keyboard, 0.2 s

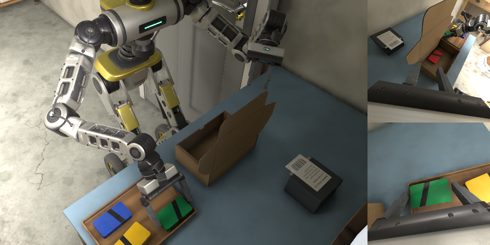R -9 857 449, 42 77 -48, -75 0 -66, 110. L 251 672 792, -25 65 -72, -95 0 32, 40. Base. Camera 889, 2 74 68, 100 -2 0

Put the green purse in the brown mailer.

R> f1 s1
